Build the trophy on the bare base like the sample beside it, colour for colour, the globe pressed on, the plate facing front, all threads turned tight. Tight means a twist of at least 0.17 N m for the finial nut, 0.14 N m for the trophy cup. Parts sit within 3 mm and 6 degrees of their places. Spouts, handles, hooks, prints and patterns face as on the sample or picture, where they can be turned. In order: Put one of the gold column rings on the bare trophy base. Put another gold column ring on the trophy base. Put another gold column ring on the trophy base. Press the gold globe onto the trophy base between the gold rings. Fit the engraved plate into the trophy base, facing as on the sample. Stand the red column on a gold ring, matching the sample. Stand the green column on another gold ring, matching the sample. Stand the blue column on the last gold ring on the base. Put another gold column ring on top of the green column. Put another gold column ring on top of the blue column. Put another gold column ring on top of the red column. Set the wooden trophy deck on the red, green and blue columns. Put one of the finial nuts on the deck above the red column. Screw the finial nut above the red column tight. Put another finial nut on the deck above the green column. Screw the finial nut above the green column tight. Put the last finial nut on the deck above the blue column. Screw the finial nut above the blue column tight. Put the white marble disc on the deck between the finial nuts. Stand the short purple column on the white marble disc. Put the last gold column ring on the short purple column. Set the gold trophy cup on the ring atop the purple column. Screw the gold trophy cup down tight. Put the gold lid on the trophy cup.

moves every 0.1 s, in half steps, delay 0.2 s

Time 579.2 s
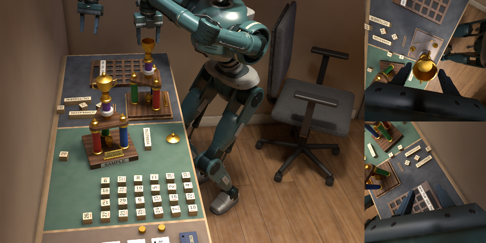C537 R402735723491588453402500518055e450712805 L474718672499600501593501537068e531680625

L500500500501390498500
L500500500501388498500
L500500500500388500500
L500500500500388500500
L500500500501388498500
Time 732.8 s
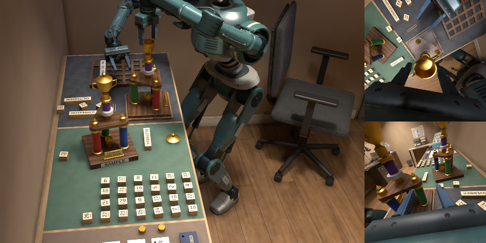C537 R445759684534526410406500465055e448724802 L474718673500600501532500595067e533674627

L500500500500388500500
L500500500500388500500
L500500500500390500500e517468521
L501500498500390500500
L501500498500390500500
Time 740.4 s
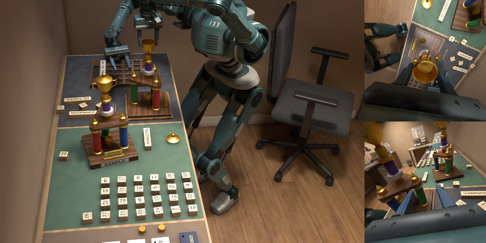C537 R445759684534526410406500465055e448724802 L474722673499600500404499472058e541659639

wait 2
L500500500500514500500
L500500500500536500500
L500500500500550500500
L500500500500554500500e495510488
L500500500500556500500
L500500500500556500500
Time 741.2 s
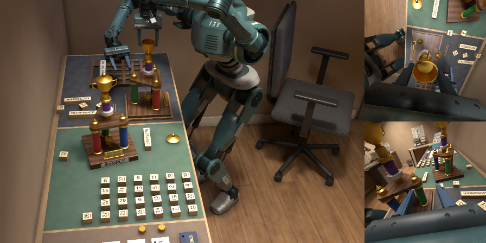C537 R445759684534526410406500465055e448724802 L474722672499600500400499509058e540661636

L500500500500556500500
L500500500500556500500
L500500500502556501500
L500500500502556501500
L500500500500556500500
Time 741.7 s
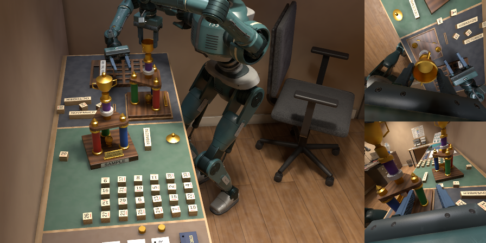C537 R445759684534526410406500465055e448724802 L474722672499600500415499553058e538665632

L500500500500554500500
L500500500500554500500
L500498500500556500500
L500498500500556500500
L500498500500554500500
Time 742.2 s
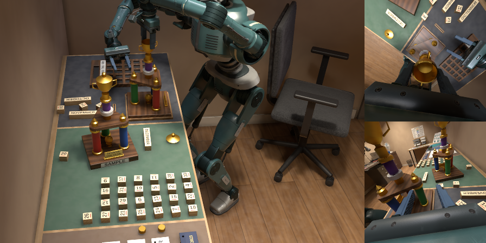C537 R445759684534526410406500465055e448724802 L474722672499600500453500588058e536669629

L500498500500556500500
L500498500502556501500e497510495
L500498500502556501500
L500498500500556500500
L500498500500554500500
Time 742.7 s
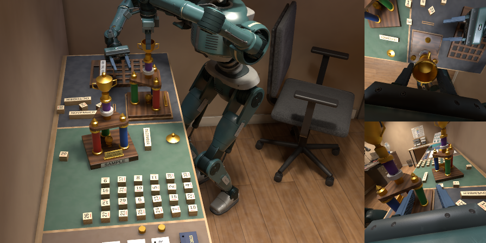C537 R445759684534526410406500465055e448725802 L474722672499600500507500600058e534673628

L502500501500556500500
L500500500500488500500
hold
hold
hold
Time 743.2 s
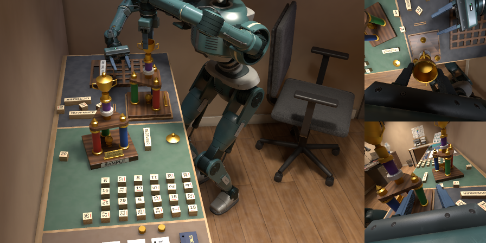C537 R445759684534526410406500465055e448725802 L474722672500600500517500599058e533674627

hold
R509492498498494499503
R518482495498484499500
R529470492496476499500
R536462490495470496500
R543458489493466496500
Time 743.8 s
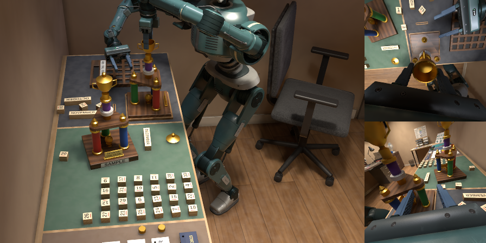C537 R448756683543525413410500456058e446725800 L474722672500600500517500599057e533674627

R543458489493464496500
R543458489495464495500
R540460491495466495500
R536462491495470495500
R533466493495472496500
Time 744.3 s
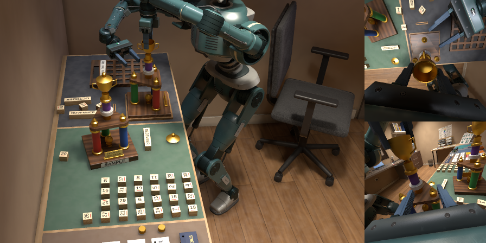C537 R460745680569518430429500430058e441726790 L474722672500600500517500599057e533674627

R526474495497478497500
R520480495499484498500
R511488497499490498500
R504494499
R502498501500498500500
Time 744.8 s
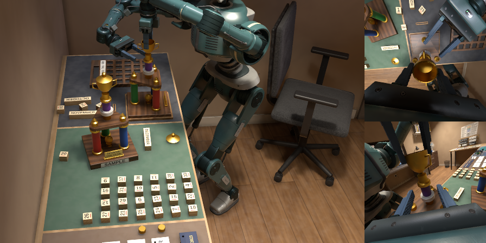C537 R466738679581515443442500418058e438727782 L474722672500600500517500599057e533674627

hold
hold
hold
R511502491500500500495
R524504482e496500486
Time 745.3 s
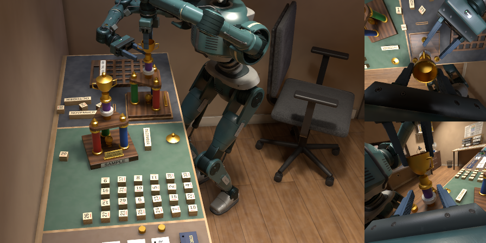C537 R466738679582514444444500417058e438727782 L474722672500600500517500599057e533674627

R533506478e494496484
R533506478e496500486
R531504480
R526504482
R518502488
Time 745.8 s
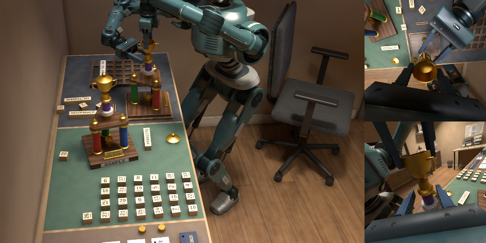C537 R474739673582514444444500417053e437727778 L474722672500600500517500599057e533674627

R510502495
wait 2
R500500500
hold
R500500500500500500497
R500500500500500500496
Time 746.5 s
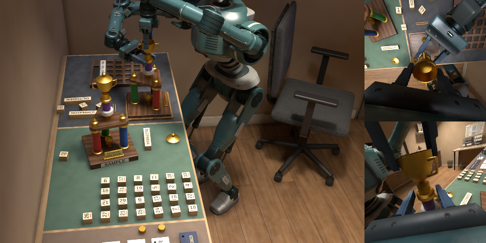C537 R476740672582514444444500417053e437728777 L474722672500600500517500599057e533674627

R500500500500500500497
hold
R498500499500500500497
hold
R500500500500500500497
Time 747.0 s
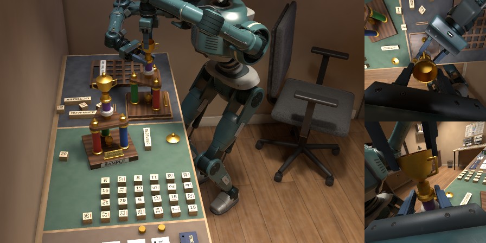C537 R476740672582514444444500417044e437728777 L474722672500600500517500599057e533674627

hold
R500500500500500500497
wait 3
R500500500500502500500
R501500498500508500500
R501500498500516500500
R500500500500522500500
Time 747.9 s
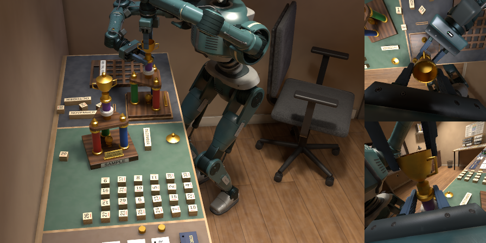C537 R476740671581514443443500418041e437727777 L474722672500600500517500599057e533674627

R498500499500522500500
R499500498498522499500
R499500498498522499500
R498500499500520500500
R498500499500518500500
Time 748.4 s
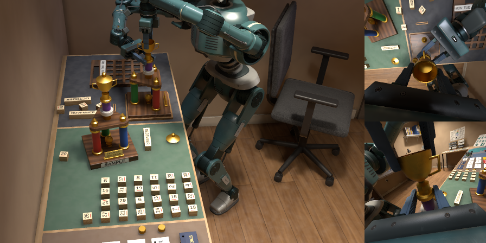C537 R476740671569514428428500431041e439727786 L474722672500600500517500599057e533674627

R500498500500512500500
hold
hold
R500498500500500500510
hold
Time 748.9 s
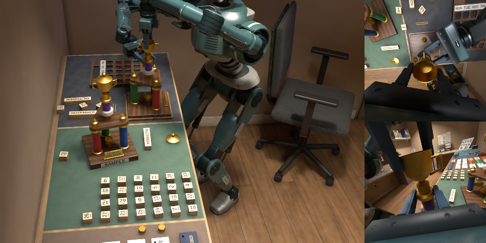C537 R476740671560514421421500439040e441726789 L474722672500600500517500599057e533674627

R500500500
hold
hold
hold
L500500500500514500500
L500500500500526500500
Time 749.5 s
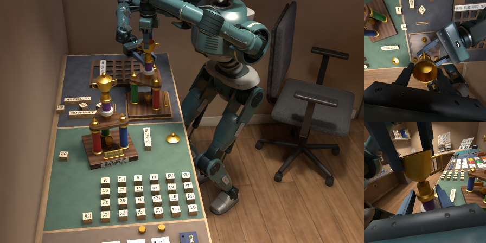C537 R476739671560514421420500439050e441726789 L474722672500600500517500599057e533674627

L500500500500530500500
L500500500500530500500
L500500500500530500500
L500500500500530500500
L500500500500530500500
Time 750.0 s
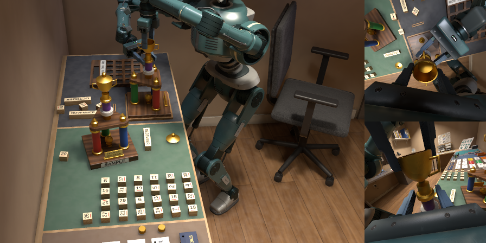C537 R476740671560514421421500439050e441726789 L474722672500600500542500591057e533676626

L500500500500530500500
L500500500500530500500
L500500500500528500500
L500500500500528500500
L500500500500530500500
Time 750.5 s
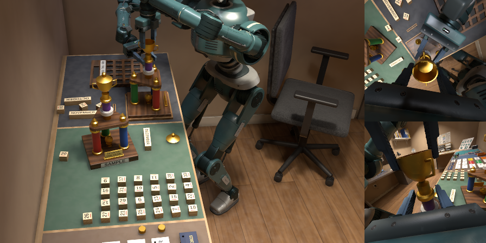C537 R476740671560514421421500439050e441726789 L474722672500600500565500576057e532678626

L500500500500530500500
L500500500500530500500
L500500500500530500500
L500500500500530500500
L500500500500530500500
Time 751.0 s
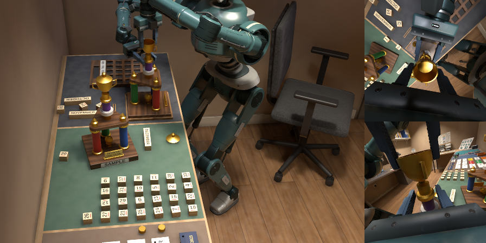C537 R476740671560514421421500439050e441726789 L474722672500600500582501558057e531680625

L500500500500530500500
L500500500500530500500e500500500
L500500500500530500500
L500500500500530500500
L500500500500530500500
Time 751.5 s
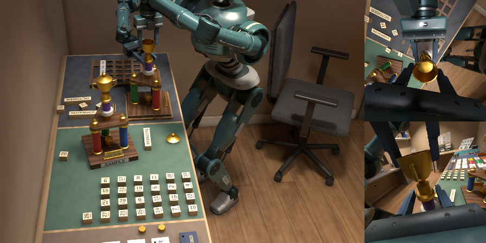C537 R476740671560514421421500439050e441726789 L474722672499600500594501533057e530681625

L500500500500530500500
L500500500500530500500
L500500500500530500500
L500500500500528500500
L500500500500516500500
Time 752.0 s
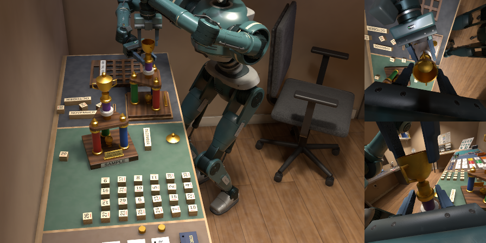C537 R476740671560514421421500439050e441726789 L474722672499600500600501503057e529683624

L500500500500506500500
hold
hold
L500500500500506500496
L500500500500512500500
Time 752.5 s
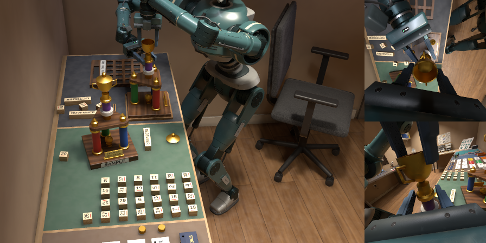C537 R476740671560514421421500439050e441726789 L474722672499600500600501495057e529683624

hold
hold
hold
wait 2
L500500500500508500505
L500500500500512500500
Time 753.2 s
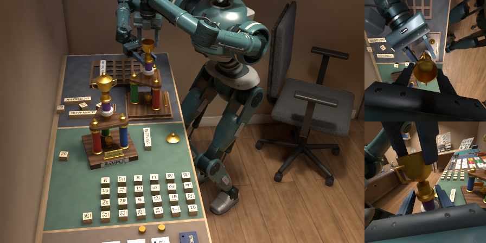C537 R476740671560514421421500439050e441726789 L474722672499600500600501491057e529684624

L500500500500510500500
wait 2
L500500500500498500500
L500500500500496500500
hold
L500500500500496500500
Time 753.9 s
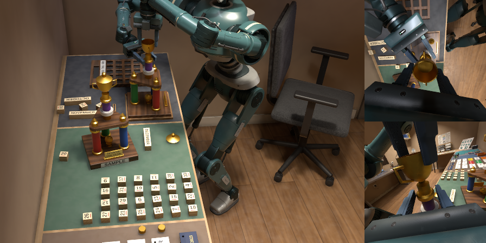C537 R476740671560514421421500439050e441726789 L474722672499600500599501486057e529684624

hold
hold
L500500500500502500500
L500500500500506500500
hold
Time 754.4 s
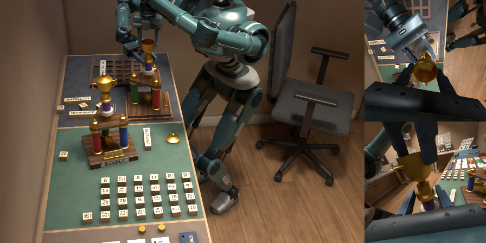C537 R476740671560514421421500439050e441726789 L474722672499600500599501487057e529684624

hold
L500500500500504500513
hold
hold
hold
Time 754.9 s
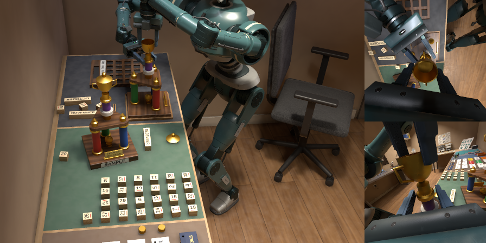C537 R476740671560514421421500439050e441726789 L474722672499600500599501484067e529684624

hold
hold
R490498514 L500480500500498500500
R477494531 L500458500e509468513
R467492543 L504448495502496499500e519456514
R466494546500500500497 L508452488507492498500e522468502
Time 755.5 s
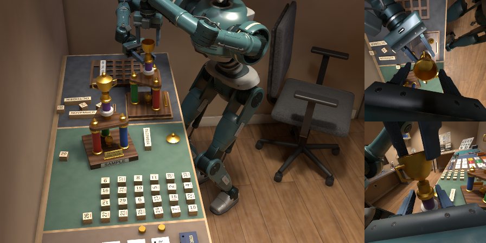C537 R473739674560514421421500439050e442726792 L474718672499600500599501484070e529681625

R477504545505498504500 L514468473515486498500
R492514541510496507497 L521486462520482497500
R506524537516496511500 L526496453526480497500
R513530533517496513497 L526498451528478498472
R518534532517496513500 L526506453529476500500
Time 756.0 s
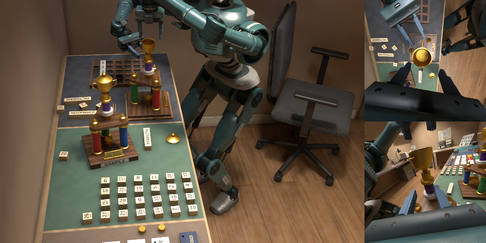C537 R469741685561522424422500438044e447722801 L479711665500599514600500497070e537680618

R516532530515496513500 L524514461530478502500
R518532526515496513500 L518526472532480503500
R517532520514496510500 L514538479532482503500
R517530507509498507500 L513546485532482505500
R518526495505498504500 L512546489532482505500
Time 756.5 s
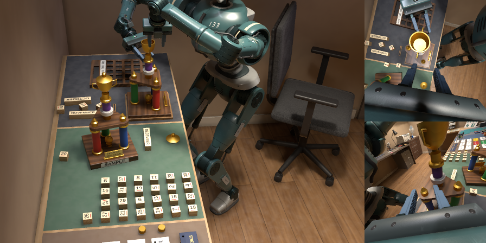C537 R474750693559539430424500436041e450720805 L484716655493591541599500517042e551693602

R518522487 L510546488533482507500e558558465
R515518485 L510546488533482509500e565556469
R512512489 L510546488531482509500
R506508493499500502500 L510546488530484511500
L507546490528484510500
